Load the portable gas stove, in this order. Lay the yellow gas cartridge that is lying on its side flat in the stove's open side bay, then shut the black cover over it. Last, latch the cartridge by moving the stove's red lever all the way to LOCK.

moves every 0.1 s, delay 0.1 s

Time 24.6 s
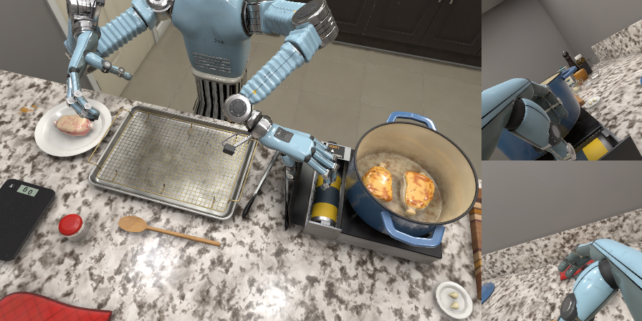C558 R424643386577555467460501408108t516523626i525655627m507655627r489656622l472656603e373681465 L540675350526594477414533539076t516456628i525364628m507364627r489364622l472361606e545622425

L463510538499495494500e468495493
L466515539500496494500e460489497
L472518537500496494500e459491498
L479522531500496495500e461498497
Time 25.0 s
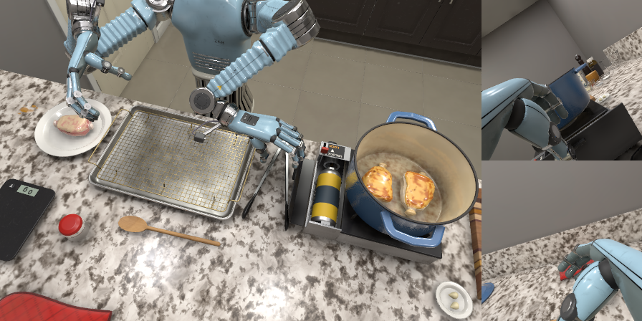C558 R424643386577555467460501408108t516523626i525655627m507655627r489656622l472656603e373681465 L526678364535591477415541534076t516457628i525364628m507364627r489364622l472361606e533619424

L493532518500497497500e474509493
L506539506e489517490
L515535498501499500500
L520523495
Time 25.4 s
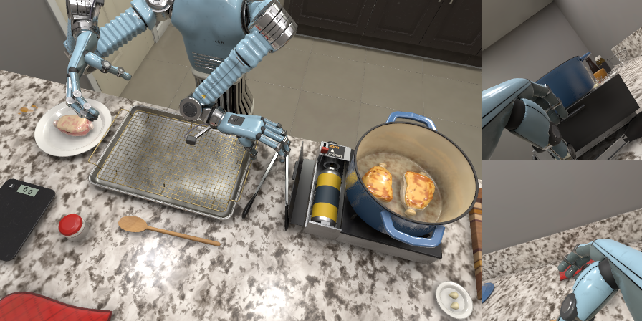C558 R424643386577555467460501408108t516523626i525655627m507655627r489656622l472656603e373681465 L523693372540589478416546530076t516457628i525364628m507364627r489364622l472361606e522624420

L525505494
L530491493
L535490491
L537493490m500502501
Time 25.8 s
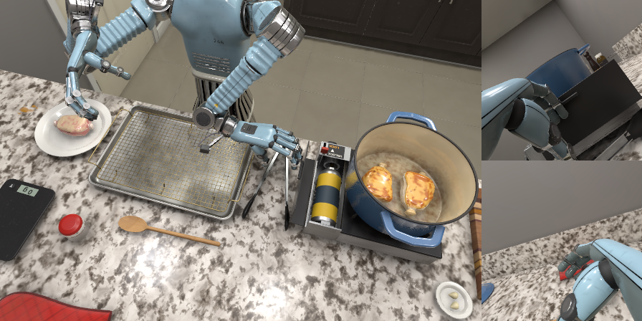C558 R423643387577555467460501408108t516523626i525655627m507655627r489656622l472656603e373681466 L534694369541588478417546530076t516457628i525364628m507364627r489364622l472361606e532623421

L536495491
L533499492
L530505492
R500500500 L526510492m499500500e523513501
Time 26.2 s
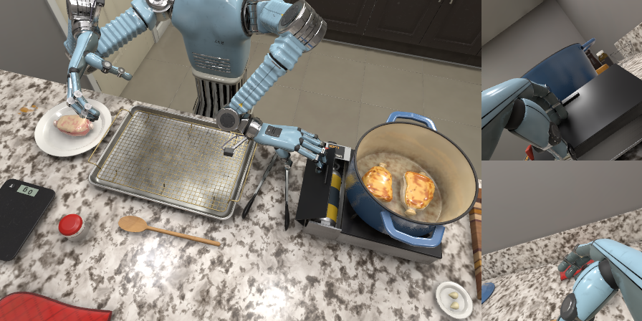C558 R424643386577555467460501408108t516523626i525655627m507655627r489656622l472656603e373681465 L548693366540589478416545530075t516457628i525364628m507365628r489364622l472361606e541623424

L520511495e520516499
L515511497e514513499
L508508498m500499500e509510499
L503505499e506508499
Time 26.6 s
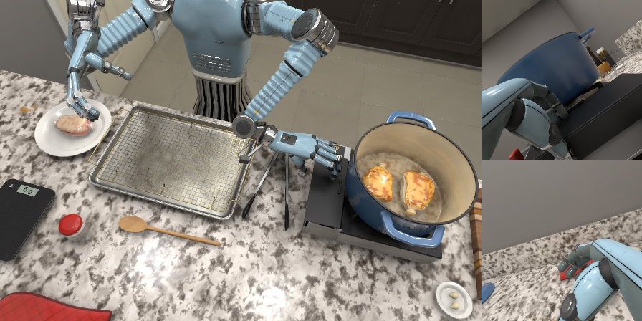C558 R424643386577555467460501408108t516523626i525655627m507655627r489656622l472656603e373681465 L558697363540589478416545530075t516457628i525364628m506365628r489364622l472361606e549628424

L502503500
Lm501500500
Lm501501500
hold
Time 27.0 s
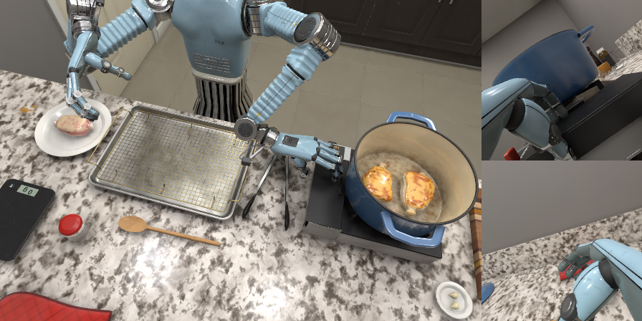C558 R424643386577555467460501408108t516523626i525655627m507655627r489656622l472656603e373681465 L558698363541589478416546529076t516457628i525364628m506364627r489364622l472361606e551630424

L499501501
L497499504
L494497509m500502501
L489496518
L486496524
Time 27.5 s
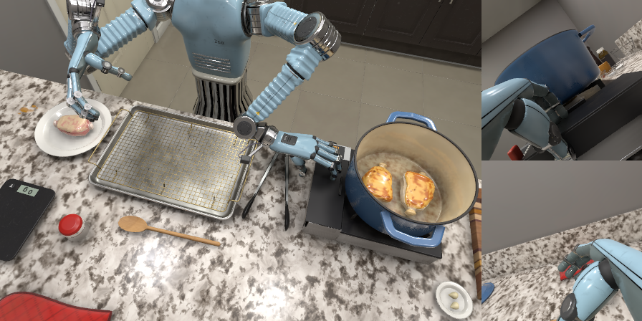C558 R424643386577555467460501408108t516523626i525655627m507655627r489656622l472656603e373681465 L557698364540589478416546530076t516457628i525364628m507365627r489364622l472361606e551630424

L490498524m499500500
L495501523
R500500501 L500501521
L503500519
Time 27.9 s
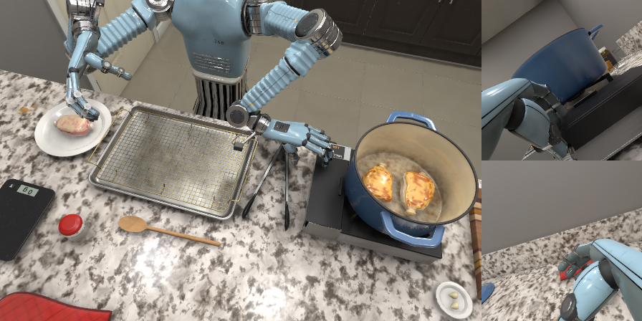C558 R424643386577555467460501408108t516523626i525655627m507655627r489656622l472656603e373681465 L553697375540589478416546530075t516457628i525364628m506365628r489364622l472361606e552628425

L505500518e507495505
L506500518
L505499516
L505499513
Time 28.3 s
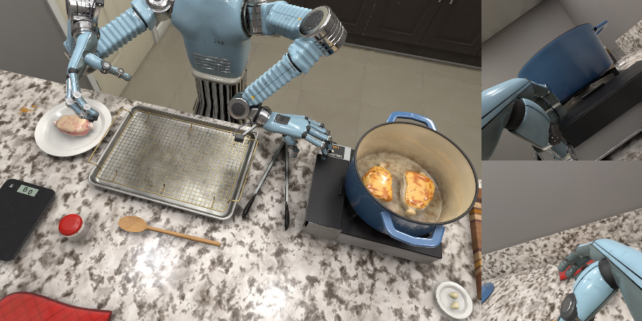C558 R423643386577555467460501408108t516523626i525655627m507655627r489656622l472656603e373681466 L554698381540589477417545531075t516457628i525364628m506365628r491363622l472361606e555627427

L504499508r496502501
hold
hold
Lr497501500
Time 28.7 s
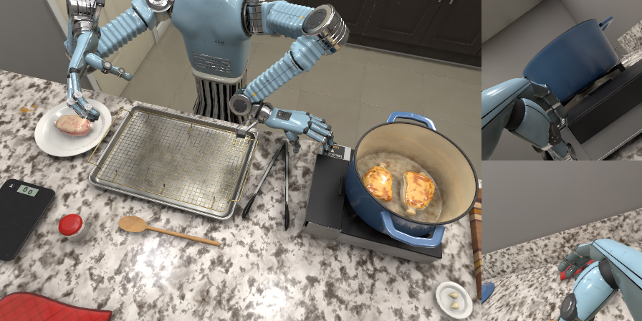C558 R424643386577555467460501408108t516523626i525655627m507655627r489656622l472656603e373681465 L555697384540589478416545531075t516457628i525364628m506365628r489364623l472361606e556627428

Lt500508499i500494500m500493500r497494500l500493500
L499498500t500512501i500489500m500488500r496487500l500488500
L497495497t500511500r496485499l501490500
L494486496t500507498r497487498l501498501e494492501
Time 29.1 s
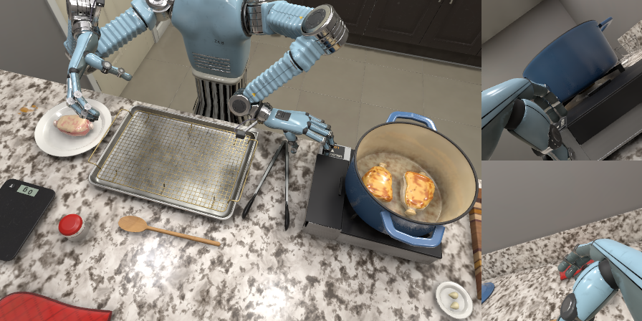C558 R424643386577555467460501408108t516523626i525655627m507655627r489656622l472656603e373681465 L554697383540589478416546530094t516466629i525355628m506355628r486353623l472350606e555627427

L488477497r500494499l500499500e490484504
L481469501r502501500e485476507
L477464505r503504501e481471510
L475463510e478469512
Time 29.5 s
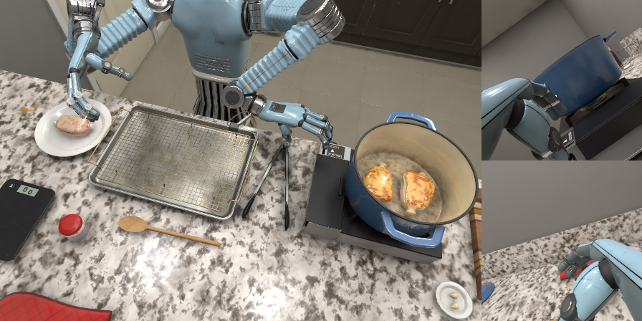C558 R424643386577555467460501408108t516523626i525655627m507655627r489656622l472656603e373681465 L548686383540589478416545530098t516468629i525353628m506353628r487349622l472349606e552621429

L475465512e477469514
L476467513e478472515
L478469512e481475516
L484476509e485482513
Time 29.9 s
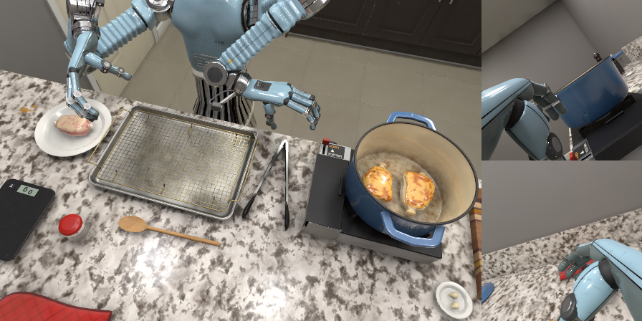C558 R423643386577555467460501408108t516523626i525655627m507655627r489656622l472656603e373681466 L536669389540589478416545530099t516469626i525353628m506353628r488352623l472349606e540605437

R501499500 L490485506e491489508
L496493503e496495504
hold
hold
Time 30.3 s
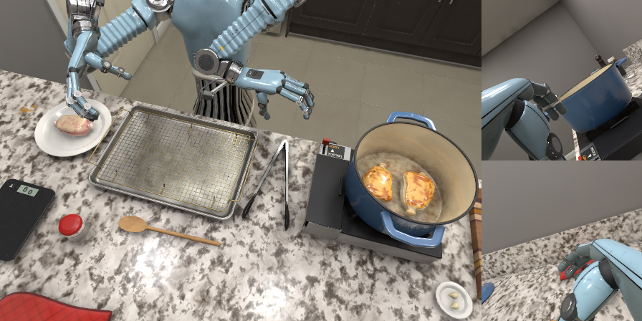C558 R424643386577555467460501408108t516523626i525655627m507655627r489656622l472656603e373681465 L533665391540589478416545530099t516469626i525353628m506353628r488352623l472349606e538602439

L500500500
hold
hold
L500500500
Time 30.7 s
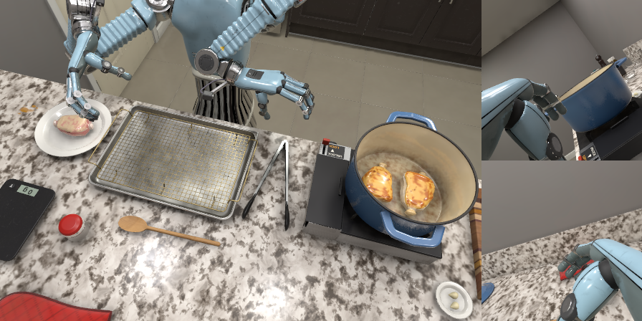C558 R424643386577555467460501408108t516523626i525655627m507655627r489656622l472656603e373681465 L533665390540589478416545530099t516469626i525353628m506353628r488352623l472349606e538602439

hold
hold
hold
hold
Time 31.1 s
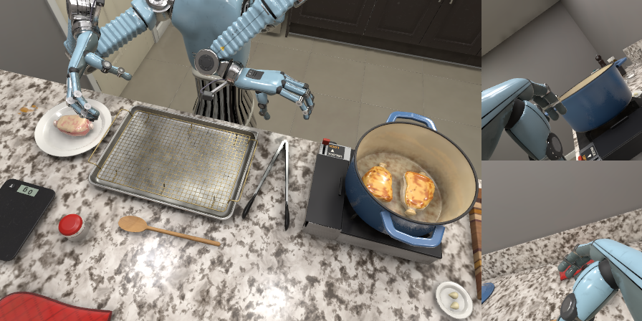C558 R424643386577555467460501408108t516523626i525655627m507655627r489656622l472656603e373681465 L533665390540589478416546530099t516469626i525353628m506353628r488352623l472349606e538602439

done
